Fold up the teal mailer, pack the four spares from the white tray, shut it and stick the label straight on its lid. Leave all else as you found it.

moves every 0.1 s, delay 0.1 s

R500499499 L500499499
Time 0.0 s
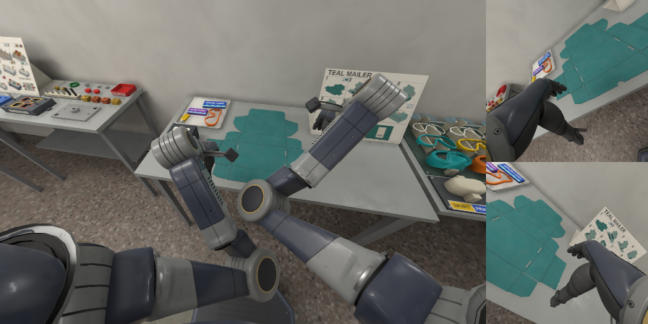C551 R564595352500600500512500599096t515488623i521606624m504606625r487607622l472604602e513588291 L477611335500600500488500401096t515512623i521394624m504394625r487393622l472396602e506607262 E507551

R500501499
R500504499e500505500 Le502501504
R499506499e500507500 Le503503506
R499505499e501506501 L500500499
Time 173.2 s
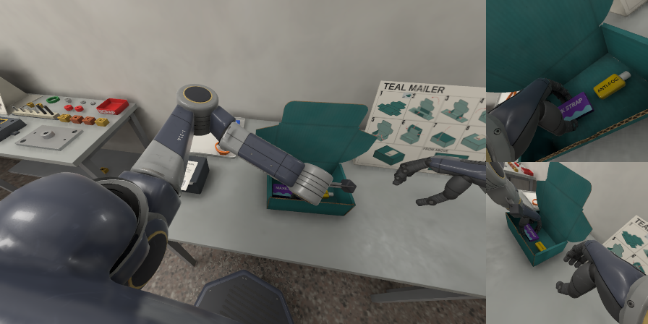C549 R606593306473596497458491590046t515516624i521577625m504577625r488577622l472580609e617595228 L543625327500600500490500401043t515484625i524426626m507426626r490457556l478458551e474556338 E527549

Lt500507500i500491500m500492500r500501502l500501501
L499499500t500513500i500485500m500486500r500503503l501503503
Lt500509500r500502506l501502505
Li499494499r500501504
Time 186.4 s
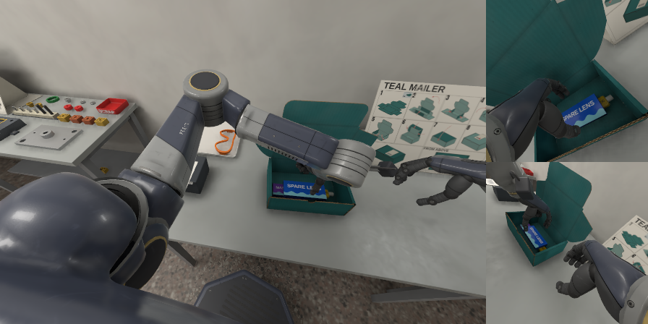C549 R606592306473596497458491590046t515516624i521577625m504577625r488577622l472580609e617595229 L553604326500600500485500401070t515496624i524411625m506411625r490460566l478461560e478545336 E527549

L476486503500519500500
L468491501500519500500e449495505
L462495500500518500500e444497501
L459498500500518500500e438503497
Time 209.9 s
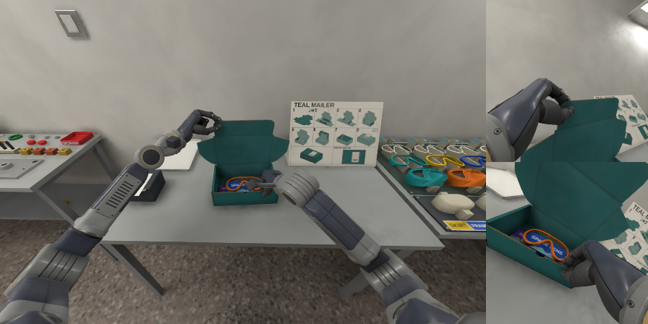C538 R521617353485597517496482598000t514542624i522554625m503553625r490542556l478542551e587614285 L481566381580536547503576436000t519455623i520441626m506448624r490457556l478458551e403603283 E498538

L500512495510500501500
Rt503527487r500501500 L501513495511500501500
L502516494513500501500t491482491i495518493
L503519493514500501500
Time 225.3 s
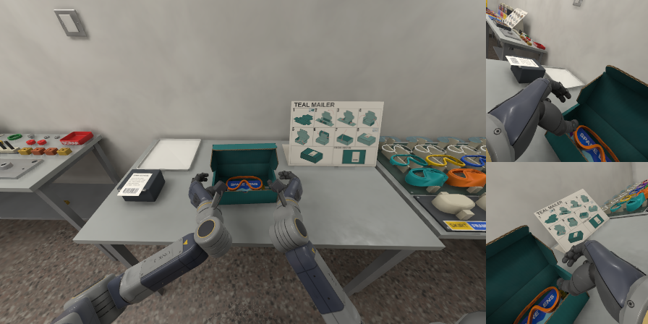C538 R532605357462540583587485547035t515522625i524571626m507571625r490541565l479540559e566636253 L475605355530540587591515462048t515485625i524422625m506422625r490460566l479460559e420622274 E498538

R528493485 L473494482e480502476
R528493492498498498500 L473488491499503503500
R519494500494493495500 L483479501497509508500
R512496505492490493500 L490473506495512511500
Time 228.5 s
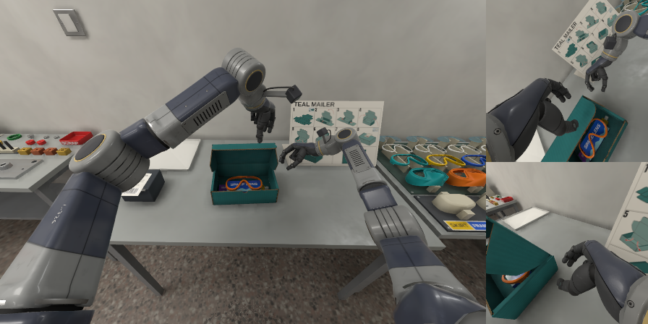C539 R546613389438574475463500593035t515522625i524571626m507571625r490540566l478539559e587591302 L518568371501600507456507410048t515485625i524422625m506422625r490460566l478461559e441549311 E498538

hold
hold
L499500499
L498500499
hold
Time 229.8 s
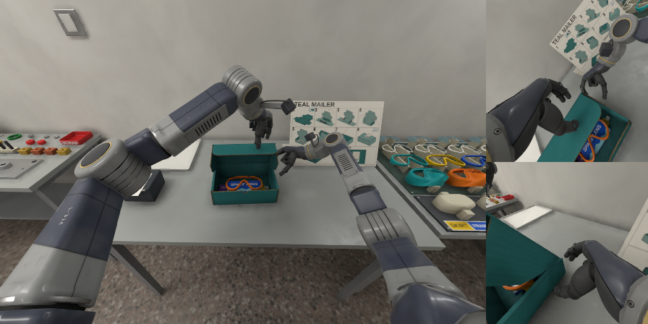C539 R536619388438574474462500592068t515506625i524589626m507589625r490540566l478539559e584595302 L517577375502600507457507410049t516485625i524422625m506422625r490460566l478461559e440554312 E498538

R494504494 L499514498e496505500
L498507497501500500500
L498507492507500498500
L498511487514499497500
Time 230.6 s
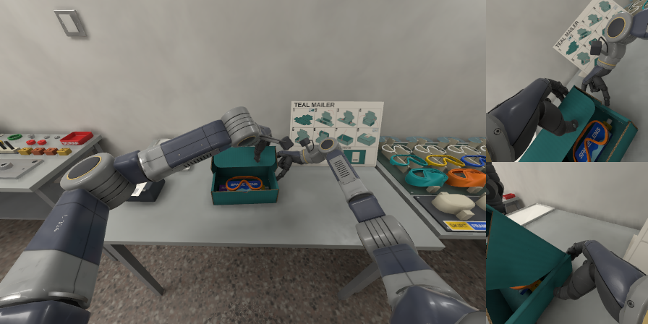C538 R533621386438574475462500593070t515504625i524589626m507589625r490540566l478539559e585598300 L517587369506594532460532414051t515486625i524418625m506422625r490460566l478461559e427564310 E498538

L500516486516499496500t501489499i499504500m500504500r500500498l501500498e491517496
L500515487516498496500t501484498i499506500m500506499r500500497e493519496
L501515487516498496500i499507499r500500497l501499497
L501515488516498496500t501491498i500507499r500500497
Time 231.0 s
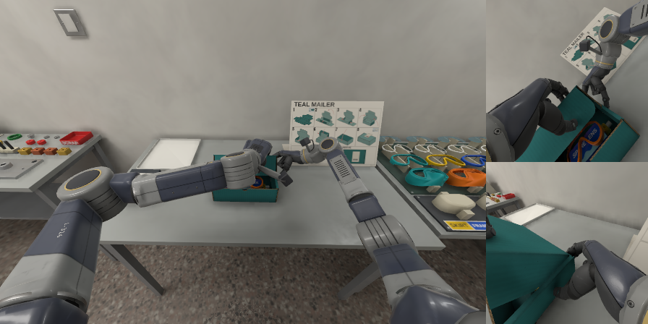C539 R534621386438574475462500593071t515504625i524590626m507589625r490540566l478539559e585598300 L518593364510584554464554424042t515479624i523419626m506425625r490460564l479461558e424573308 E498538

L501516489516498496500t500496500r500500497l500500498
L501516490516498496500t500499500i500504500r500500497l500500498
L501515491514498496500t500501500i500502500m500501500l500500498e504524494
L502515492512498496500t501501500r500499499l500499499e505519495
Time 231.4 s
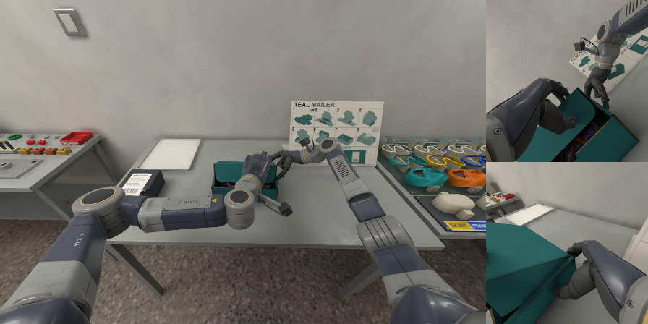C538 R534621386438574475462500593071t515504625i524590626m507589625r490540566l478539559e585598300 L518599361512570570469570435038t514477624i524422625m506426624r490460561l479460555e425583306 E498538

L502515493510498497500t501501500i500501500m501499500r500499500l500500501e505516496
L501513493507499498500t501501500r500499502
Ri500499500 L500508496l500500502
Lt501501501i500501500r500500502l500500502
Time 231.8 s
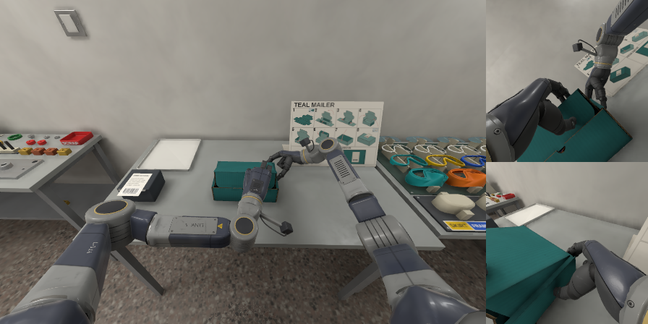C538 R534621386438574475462500593071t515504625i524590626m507589625r490540566l478539559e585598300 L519605357513558580474580446041t514479624i524421625m507425625r490459561l479460555e426590304 E498538

Li500501500m500500501r500501502
Ll501501502
hold
Ri500498500 L499500500495503502500r500500501
L499501500489507504500t500501500
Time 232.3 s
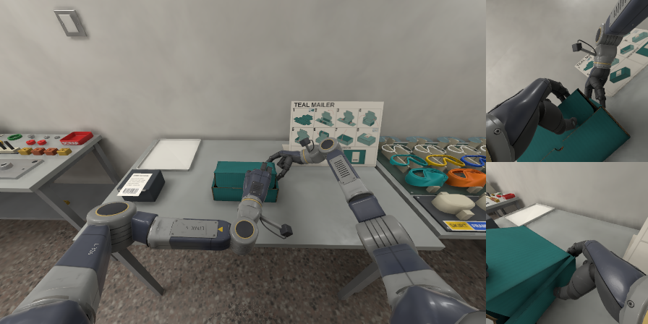C538 R534621386438574475462500593071t515504625i524590626m507589625r490540566l478539559e585598300 L519605357513559580474580445043t515480625i523421625m507424626r491460564l479461558e425590304 E498538

L498501499486508505500t500505500m500498500r500500502l500500502
L498500499486508505500m500497500
L499500499487506504500l500500501e492479503
L499500498487503504500
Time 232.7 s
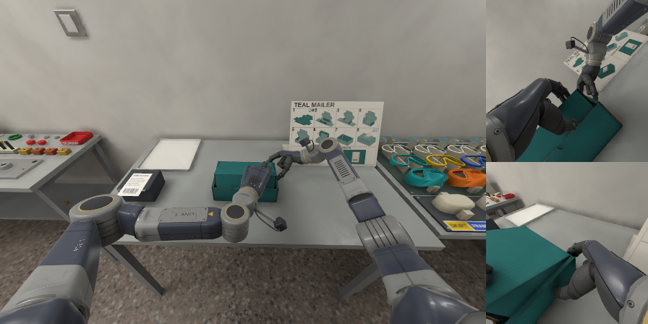C538 R534621386438574475462500593071t515504625i523589625m507589625r490540566l478539559e585598300 L519606357517573567463567436048t515484625i523420625m507422626r491460566l479461560e421584304 E498538

L500500498487502504500i501503500
L500501498487502504500i501504500m500501500
L499500498487502505500
L500501498487502505500i500504500e504479505
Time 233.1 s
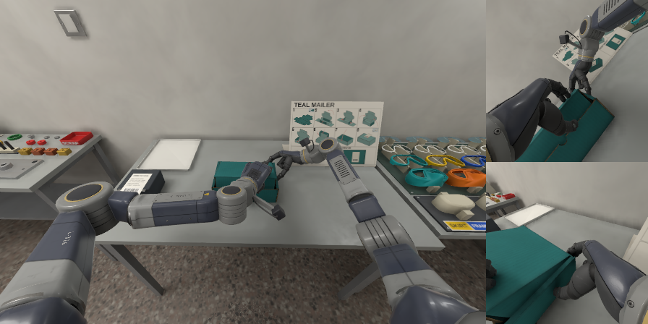C539 R534621386438574475462500593070t515504625i523589625m507589625r490540566l478539559e585598300 L518606356514586548456549425049t515485625i524420625m507421626r491460566l479461560e420574307 E498538

Ri501499500 L500502497488501504500
L500504497488501503500i500504500
L499505498488501503500
Ri500501500 L499506498489501503500
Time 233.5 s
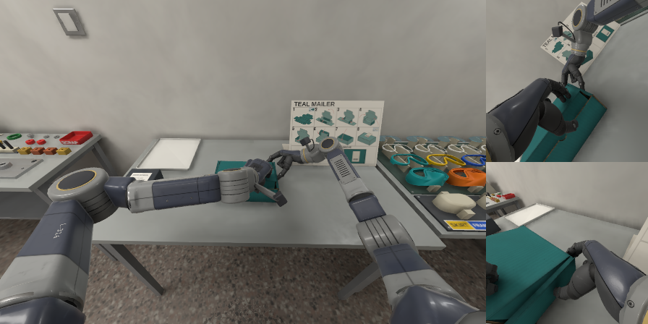C539 R533620386438574475462500593070t515504625i524588625m507589625r490540566l478539559e585598300 L518607355509594531453532418048t515485625i524421626m507422626r491460566l479461560e422567308 E498538

L500510497490501503500i500505499
Ri499501500 L500514497491501503500e506498502
L499514498i499504499
L499511498
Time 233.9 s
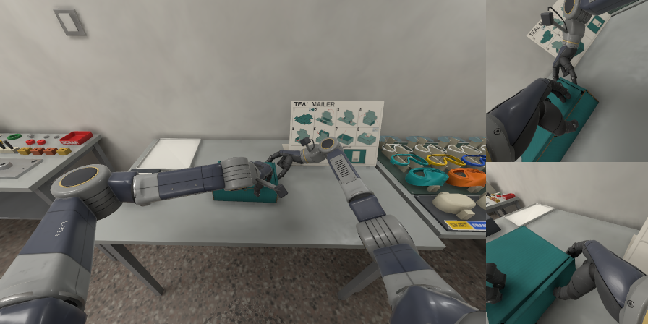C539 R534621386438574475462500593071t515504625i524589625m507589625r490540566l478539559e585598300 L518612354506598519451519415047t515485625i524423625m507422626r491460566l479461560e423567308 E498539

L499509498i499500500
L499508499499500501500i500498501
L499508499
Li500497501
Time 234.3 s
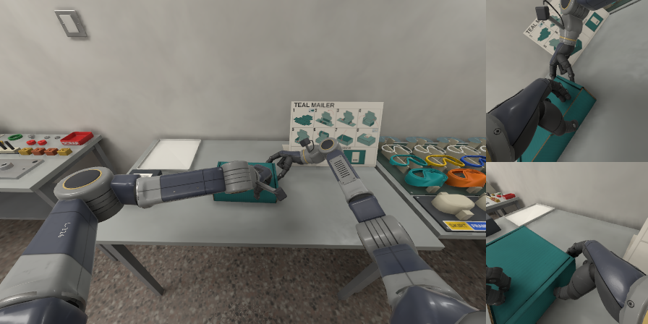C538 R534621386438574475462500593071t515504625i523589625m507589625r490540566l478539559e585598300 L518614354506598519450519415047t515485625i523425625m506421625r491460566l479461560e424569309 E498538

Li501497501m500501500
Li501496501
R501499500t500503500i500496500m499496500 L499507499t500495500i501502501m500504500
R506496504t500511500i500488500m499488500 L499501499t500487500i501510501m500512500
R512490508t500511500i500488500m500488500 L498493500m500512500
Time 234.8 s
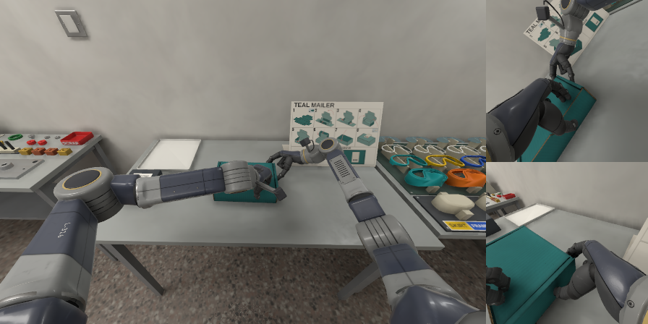C538 R535621387438574475462500593062t515508625i523584625m506584626r490540566l478539559e585597301 L518614354506598518450519415039t515480625i524425626m506426625r491460566l479461560e423568309 E498538

R518476507t500510500i500488500m500488500 L495481501t500497499i500503499m500501499e497485500
R524464501501499499500t500509500i500495500m500495500 L488469502501499500500t501490497i499506498m500504498r500500499l500500499
R532466490504498496500t500502500i500496500m500496500 L471470500507497497500t501483496i499509498m500508498r500500497l500500497
R538474482507496494500t500503500 L455479497513495494500t500501501i500502501m500502501r500500501l500500501
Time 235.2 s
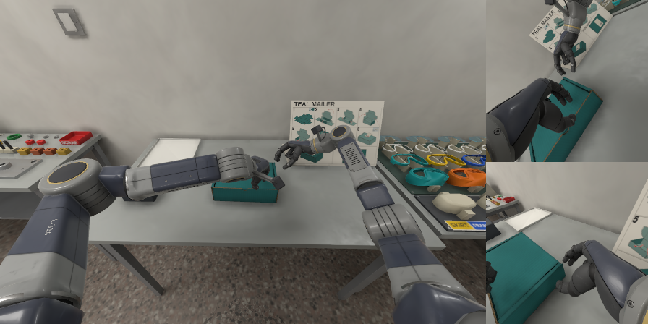C539 R546608387440576476461499592040t515519625i523573625m506574626r490540566l478539559e589590301 L511603354507597522452522415015t516466622i524436624m506434624r491460565l479461558e417563306 E498538

R540479478509495493500t500504499i500497499m500496499e525495485 L449486495515493493500t500504501i500499500m500499501r499500501l500500501e450512471
R540480478509495492500t501513498i500493499m500494498r500500497l501500498e525494484 L449490496515493493500t499508502i500497501m500499501e453516465
R541482478509495492500t500501500i500501500m500501500r499500500l501500500e522494484 L450495496516493493500r500500501e455525461
R541483478509495492500r500500501l500500501 L449500496516493492500e461535453
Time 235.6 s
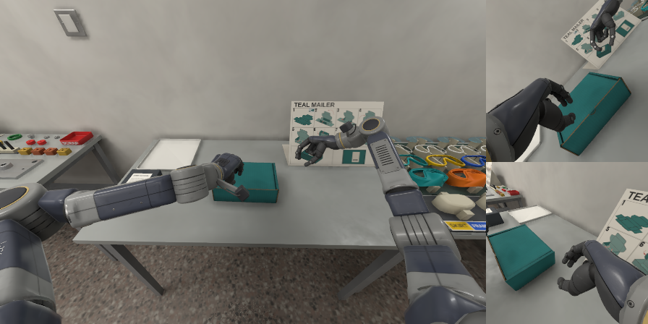C539 R565600379451586483454491588028t516527624i523569625m506569624r490540565l479539558e600589294 L489599354514588545465547419021t515471624i524435625m506435625r490460566l478461559e396571291 E498538

R541484478509495492500 L449505496515493492500t500501500e466543445
R541486477509495492500i500501500 L449509496515493493500e475549438
R542489477509495492500 L450511496516493493500e485553430
R543492477509495492500 L454511496515493494500e497552430
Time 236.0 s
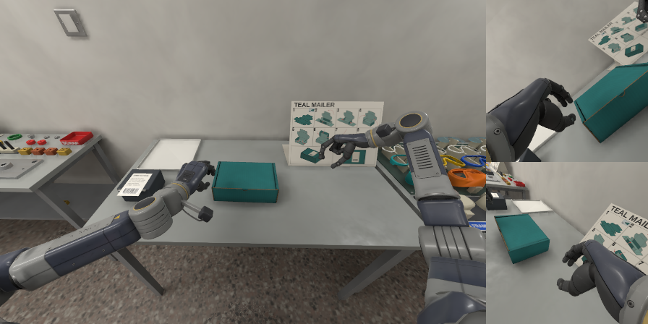C538 R584594369464593493446485583036t515522624i523572625m506573625r490540566l478539560e609587286 L467602353518573566480568430022t515472624i524435626m506435625r490460566l478461559e384592263 E498538

R544494477509495492500 L472507497509496497500e504532456
R544496477509495492500 L490502499e503510486
R544498477509495492500 Le500501500
R544497477509495492500 L499500501500499500500
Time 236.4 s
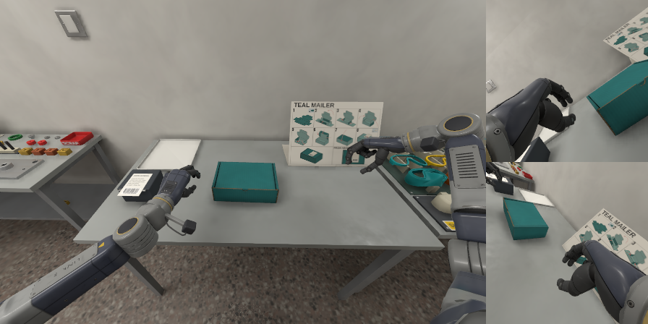C538 R604593360475597504438481576036t515522624i523572625m506573625r490540566l478539560e615587277 L460603353517567572484574435022t515472624i524435626m506435625r490460566l478461559e385601252 E498538

R543496477509495491500
R540497478509495492500
R524498486506497495500
R507499495
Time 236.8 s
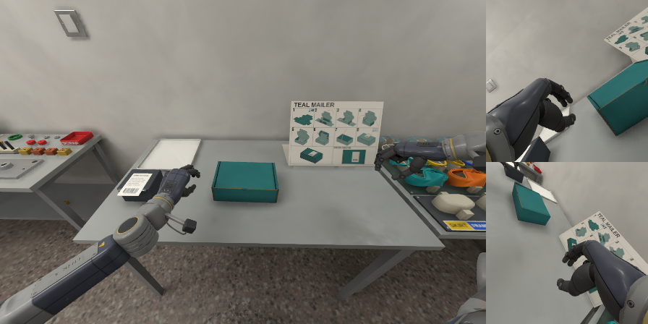C538 R620592352485598515431479569036t515522624i523572625m506573625r490540566l478539560e618586270 L460603353517567572485574435022t515472624i524435626m506435625r490460566l478461559e385601252 E498538

hold
hold
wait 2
L499499498
R499499499 L499499498
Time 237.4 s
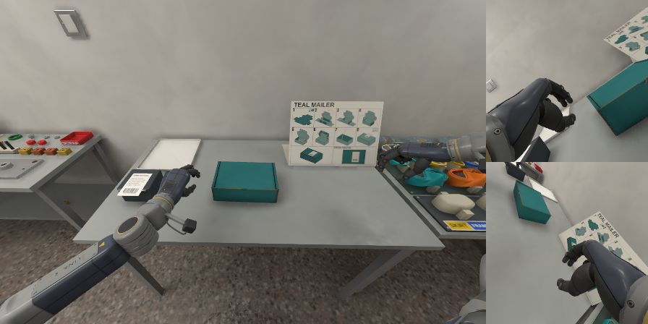C538 R621592352486598515431479569036t515522624i523572625m506573625r490540566l478539560e619586270 L460603353517567572485574435022t515472624i524435626m506435625r490460566l478461559e385601252 E498538

hold
hold
R499499499 B501504504
B502516514
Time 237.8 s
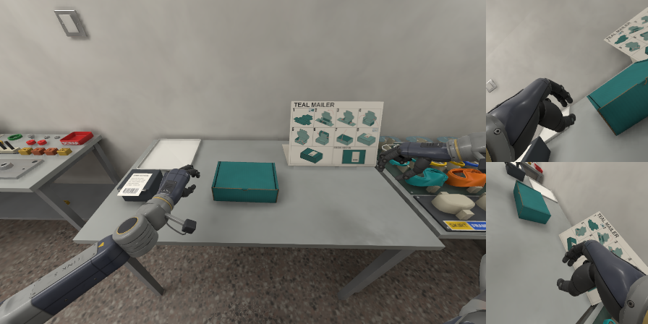C538 R620592352486598515431479569036t515522624i523572625m506573625r490540566l478539560e619586270 L460603353517567572485574435022t515472624i524435626m506435625r490460566l478461559e385601252 E498538

L498500499 B504531528
B506544540
B507551546
B506551546
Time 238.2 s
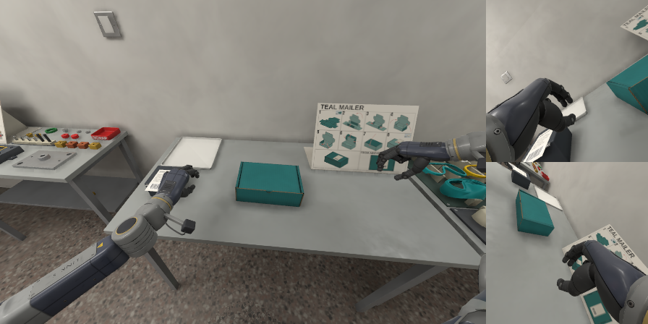C538 R620592352486598515431479569036t515522624i523572625m506573625r490540566l478539560e618586270 L459603353517567572485574435022t515472624i524435626m506435625r490460566l478461559e385601251 E498538

B505544541
B504532530
B502516516
hold
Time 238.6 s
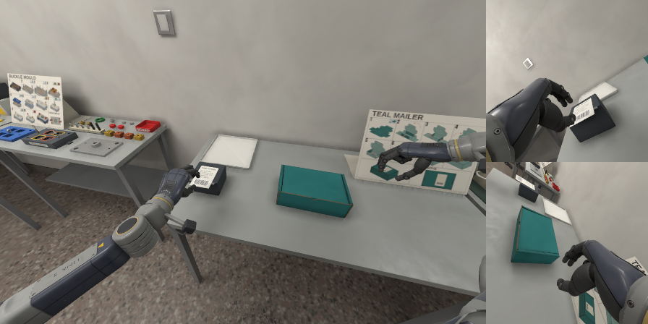C538 R621591352486598515431480569036t515522624i523572625m506573625r490540566l478539560e621586270 L461603353517567572485574435022t515472624i524435626m506435625r490460566l478461559e387601251 E498538

hold
hold
hold
hold
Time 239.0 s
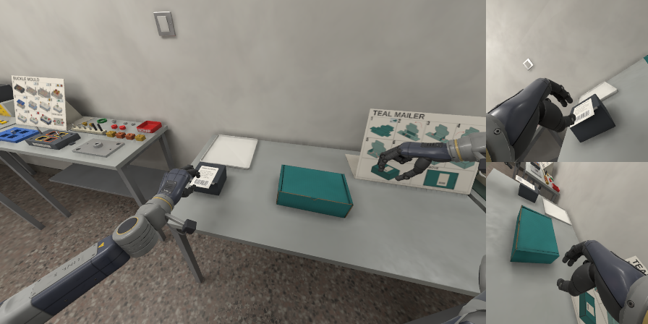C538 R620592352485598515431479569036t515522624i523572625m506573625r490540566l478539560e618586270 L460603353517567572485574435022t515472624i524435626m506435625r490460566l479461559e384601252 E498538

hold
hold
hold
L502511503
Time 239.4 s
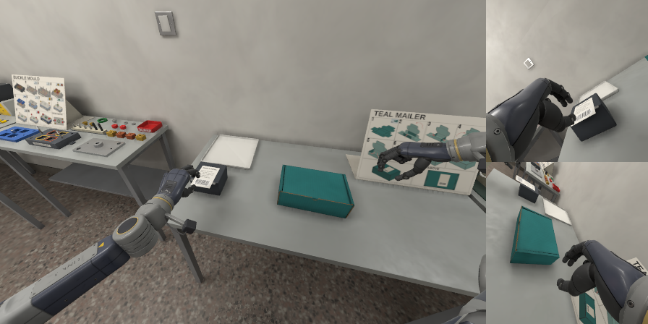C538 R620592352486598515431479569036t515522624i523572625m506573625r490540566l478539560e619586270 L460603353517567572485574435022t515472624i524435626m506435625r490460566l479461559e385601252 E498538

L503522507
L504525511
L504521513
L504512513
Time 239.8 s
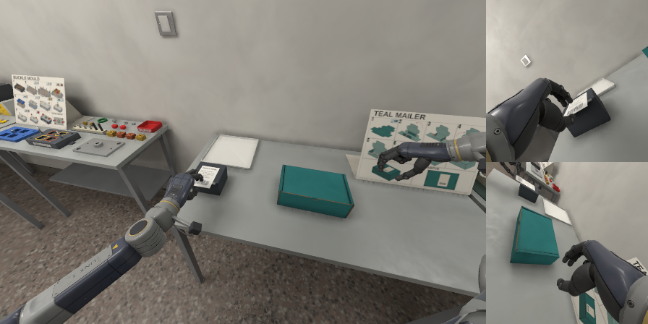C538 R620592352486598515431479569036t515522624i523572625m506573625r490540566l478539560e619586270 L462613358517567572485574435022t515472624i524435626m506435625r490460566l479461559e391609252 E498538

L503504512
L502500509
L500499505
L500499502
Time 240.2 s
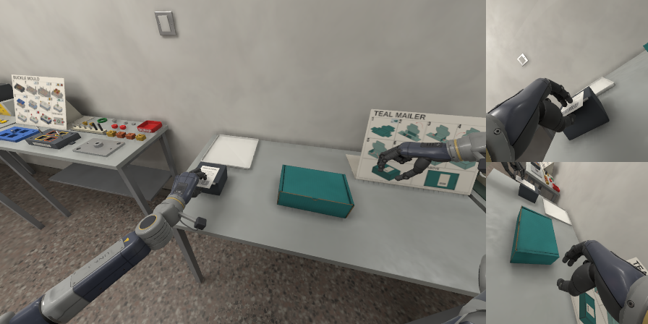C538 R620592352486598515431479569036t515522624i523572625m506573625r490540566l478539560e619586270 L463614362517567572485574435022t515472624i524435626m506435625r490460566l478461559e392610255 E498538

hold
L499499499
hold
hold
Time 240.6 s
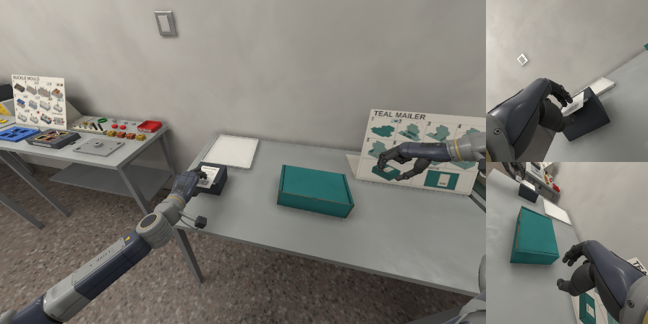C538 R620592352486598515431479569036t515522624i523572625m506573625r490540566l478539560e619586270 L463614363517567572485574435022t515472624i524435626m506435625r490460566l478461559e392610256 E498538

hold
L499498498t500496500i500506500m500504500
L499496497e496495502
L499495497t500496500i500506499m500505500
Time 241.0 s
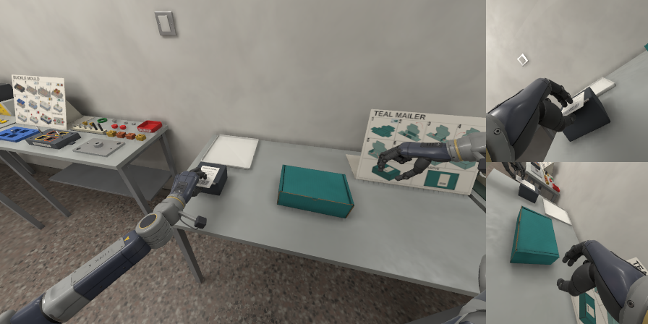C538 R620592352486598515431479569036t515522624i523572625m506573625r490540566l478539560e619586270 L463613362517567572485574435018t515470624i524438626m506437625r490460566l479461559e392610255 E498538

L500494497t500496500i500506499m500505500
L499494498t500496500i500505500m500505500
L499494499t500496500i500504500m500505500
L500494499t500496500i500504500m500505500
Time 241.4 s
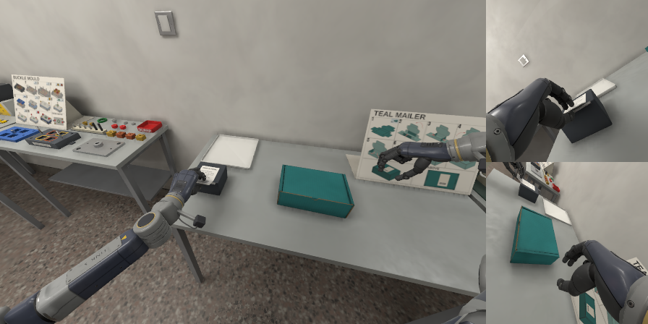C538 R620592352486598515431479569036t515522624i523572625m506573625r490540566l478539560e619586270 L463611362517567572485574435006t515465624i524445625m506443625r490460566l478461559e391608256 E498538

L501494499t500496500i500505500m500505500
Lt500496500m500504500
Lt500496500i500502500
L499499499t500499500m500501500
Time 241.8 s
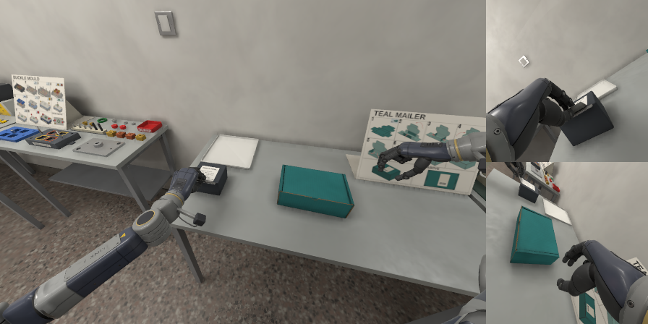C538 R620592352486598515431479569036t515522624i523572625m506573625r490540566l478539560e619586270 L463609362517567572485574435000t515462625i524449626m506448626r490460566l478461559e390606258 E498538

Lt501495498i499503499m500502499r500500499
Lt501491497i498506498m499504498r500500497l501500497
Lm499504497
Lm500505497r500500497
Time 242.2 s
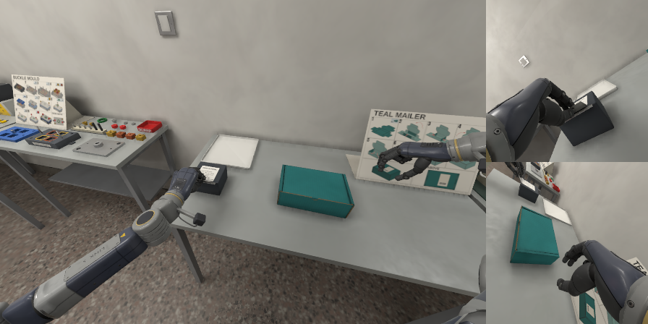C538 R620592352486598515431479569036t515522624i523572625m506573625r490540566l478539560e619586270 L463609362517567572485574435000t515461624i524449626m506449625r490460564l479461557e390606258 E498538

L500495500t501491497r500500497l501499497
L500490501m500504498r500500497
L500485502r500500497l500500498
L500482504r500500497l500500498
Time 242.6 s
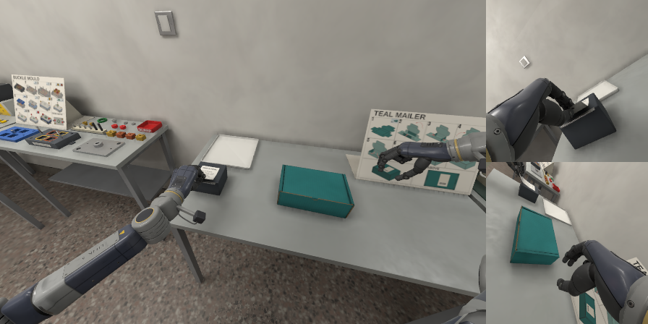C538 R620592352486598515431479569036t515522624i523572625m506573625r490540566l478539560e619586270 L463605363517567572485574435000t515461624i523449626m507449625r491460560l479460554e389603260 E498538

L500478505e493479516
L501473502e492475517
L505466494r499499498l500499499e492472516
L513462486e496473519
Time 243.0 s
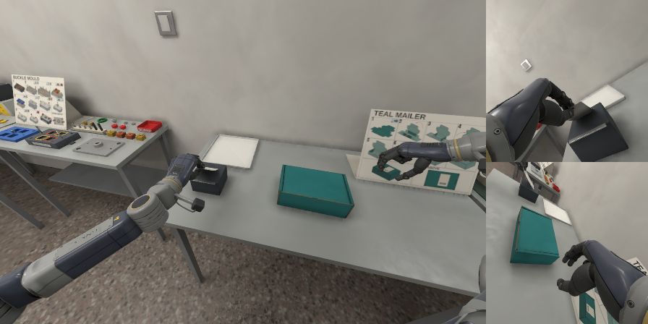C538 R620592352486598515431479569036t515522624i523572625m506573625r490540566l478539560e619586270 L465594363517567572485574435000t515461624i523450626m507449625r490460558l479460553e386593267 E498538

L529474489e510486531
L545490495t500492497r500499499l500499499e526500543
L552498499e536505546
L552500500e541505543
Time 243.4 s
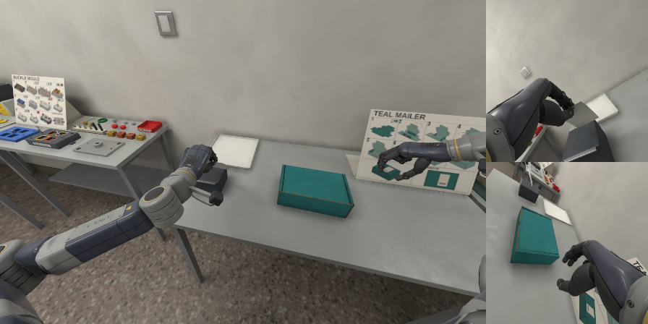C538 R620592352486598515431479569036t515522624i523572625m506573625r490540566l478539560e619586270 L482587360517567572485574434000t515461624i523450626m507449625r490459557l478459551e395590284 E498538

L552500499r500498499e544503540
L552500498e546501536
L552499499e548500531
L552499499e549499526
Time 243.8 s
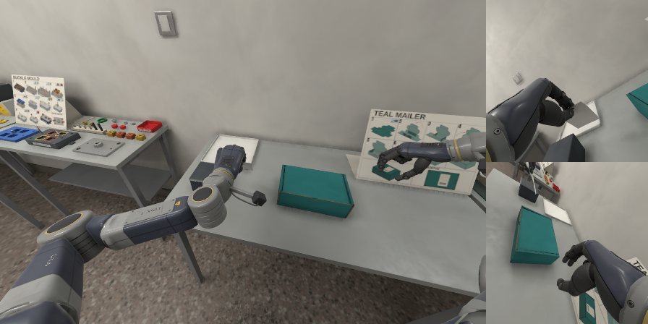C538 R620592352486598515431479569036t515522624i523572625m506573625r490540566l478539560e619586270 L503587360517567572485574435000t515461624i523450626m507449625r490457556l478458551e410591297 E498538

L552500499e550497522
L552500499e550494518
L552500499e550494513
L552500498e550493509
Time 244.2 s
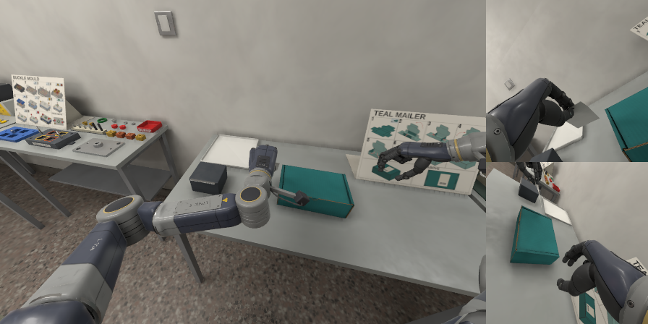C538 R620592352486598515431479569036t515522624i523572625m506573625r490540566l478539560e618586270 L526587360517567572485574435000t515461624i523450626m507449625r490457556l478458551e433589307 E498538

L552500498e550493505
L552499499501501500500e550492501
L551499499e549492497
L551499499e550491493
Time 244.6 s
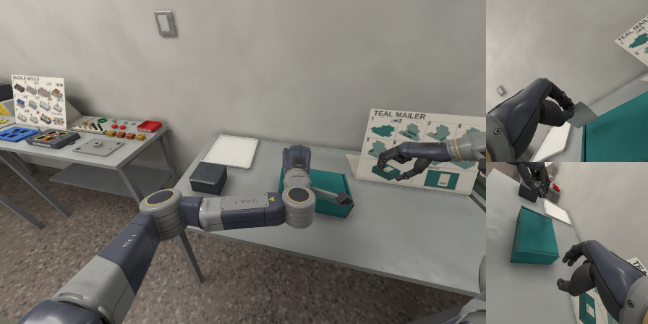C538 R620592352486598515431479569036t515522624i523572625m506573625r490540566l478539560e618586270 L552588360517567572484574435000t515461624i523450626m507449625r490457556l478458551e461584308 E498538

L552500499e551491488
L548500499e547488486
L528500499e528493490
L508499499
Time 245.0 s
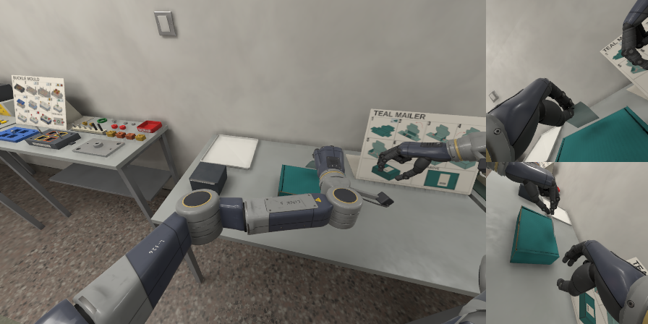C538 R620592352486598515431479569036t515522624i523572625m506573625r490540566l478539560e618586270 L571588360517567573484574435000t515461624i523450626m507449625r490457556l478458551e477581304 E498538

hold
hold
hold
hold
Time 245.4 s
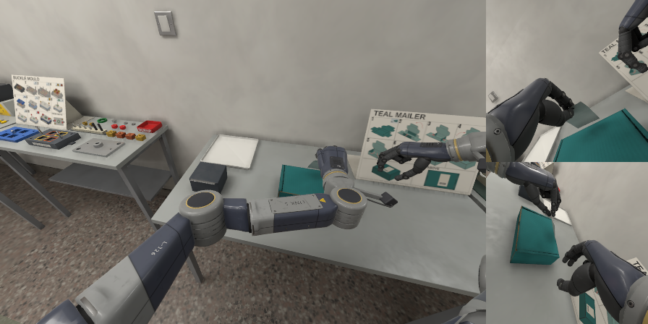C538 R620592352486598515431479569036t515522624i523572625m506573625r490540566l478539560e618586270 L572588360517567573484575435000t515461624i523450626m507449625r490457556l478458551e480581303 E498538

L499506499499502497500
R496499500 L498513500498503495500
R483502506498497498500 L497512500499502497500
R470504513497494496500 L498509499
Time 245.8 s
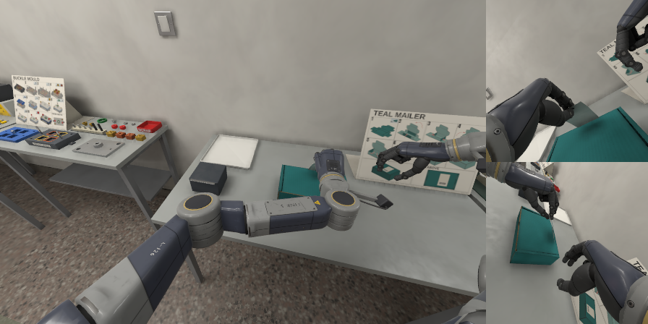C538 R617593353486598514429481568036t515522624i523572625m506573625r490540566l478539560e617586272 L572592361522567571486574434000t515461624i523450626m507449625r490457556l478458551e477584304 E498538

R464505516496493495500 L498509493
R463506516496493495500 L496511488
R463505516497493495500 L495512487
R463505515497493495500 L496513488
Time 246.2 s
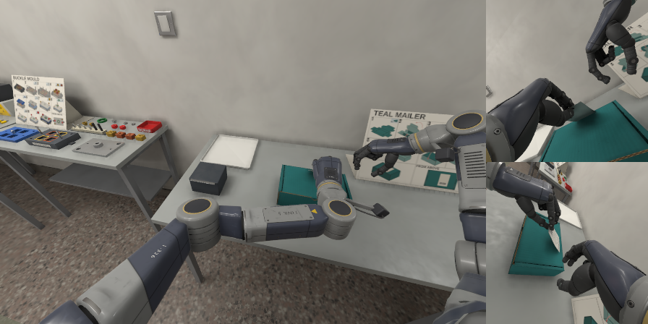C538 R602595360493600507421490561036t515522624i523572625m506573625r490540566l478539560e613585280 L571597357522567571486574435000t515461624i523450626m507449625r490457556l478458551e476587303 E498538

R463506515496493496500e489493520 L497515489
R464507514496494496500e488493519 L497516491e498506498
R464510510495495497500e487497518 L497516493e498505498
R464513506494496499500 L498515495e499505498
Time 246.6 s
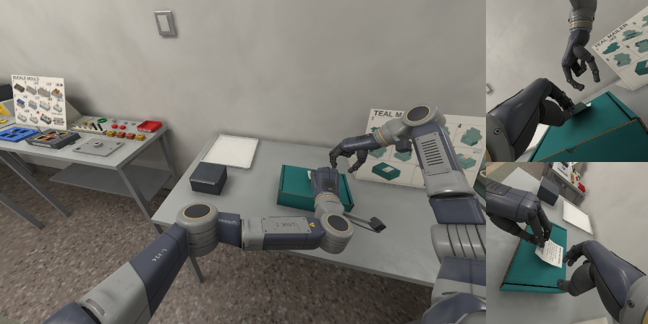C539 R588599366498600500416498554036t515522624i523572625m506573625r490540566l478539560e609583286 L570604353522567571486574435000t515461624i523450626m507449625r490457556l478458551e475590302 E498538

R465516502493498500500 L499513497
R468518498494499501500 L499509498
R480518496496500501500
R493518496499500501500
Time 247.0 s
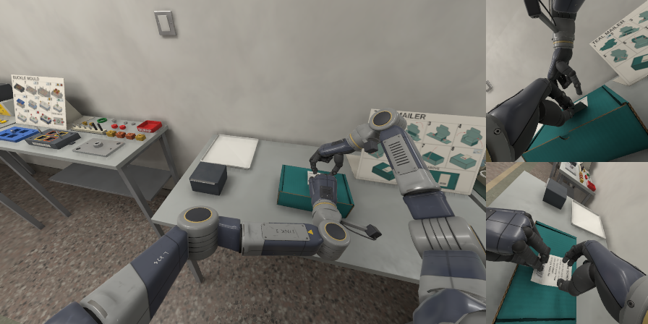C539 R574607366498599490414503551036t515522624i523572625m506573625r490540566l478539560e603587291 L570609352522567571486574435000t515461624i523450626m507449625r490457556l478458551e475592301 E498538

R499517497
R500515499502500500500
R500511499
hold
